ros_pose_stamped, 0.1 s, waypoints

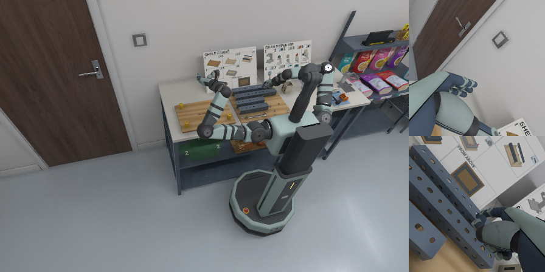R 491 -84 932, -1 0 -100, 100 -1 -1, 0, tips 28 68 79, 24 93 102, 4 33 56, -8 31 53. L 463 396 1181, 93 -38 -5, -34 -88 34, 81, tips 13 10 103, 18 -89 104, 3 -89 105, -11 -90 102. Base. Camera -708 783 2081, 60 -21 -77, -28 -96 4
right_pose: {position: {x: 0.4911, y: -0.0844, z: 0.9324}, orientation: {x: -0.712, y: -0.702, z: 0.003, w: 0.001}}
right_gripper: {position: 0.0000}
right_thumb: {thumb_x: 0.0279, thumb_y: 0.0676, thumb_z: 0.0789}
right_index: {index_x: 0.0245, index_y: 0.0927, index_z: 0.1016}
right_middle: {middle_x: 0.0044, middle_y: 0.0334, middle_z: 0.0560}
right_ring: {ring_x: -0.0083, ring_y: 0.0305, ring_z: 0.0533}
left_pose: {position: {x: 0.4632, y: 0.3963, z: 1.1810}, orientation: {x: 0.723, y: -0.016, z: 0.645, w: 0.247}}
left_gripper: {position: 0.0806}
left_thumb: {thumb_x: 0.0126, thumb_y: 0.0103, thumb_z: 0.1033}
left_index: {index_x: 0.0177, index_y: -0.0890, index_z: 0.1043}
left_middle: {middle_x: 0.0034, middle_y: -0.0895, middle_z: 0.1053}
left_ring: {ring_x: -0.0106, ring_y: -0.0901, ring_z: 0.1021}
base: {forward: 0.0000, left: 0.0000, turn_left: 0.000}

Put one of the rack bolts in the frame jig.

right_pose: {position: {x: 0.4883, y: -0.0858, z: 0.9324}, orientation: {x: -0.723, y: -0.691, z: -0.006, w: 0.024}}
right_thumb: {thumb_x: 0.0279, thumb_y: 0.0667, thumb_z: 0.0791}
right_index: {index_x: 0.0245, index_y: 0.0918, index_z: 0.1019}
right_middle: {middle_x: 0.0045, middle_y: 0.0340, middle_z: 0.0543}
right_ring: {ring_x: -0.0084, ring_y: 0.0309, ring_z: 0.0499}
left_pose: {position: {x: 0.4633, y: 0.3967, z: 1.1811}, orientation: {x: 0.723, y: -0.020, z: 0.643, w: 0.251}}
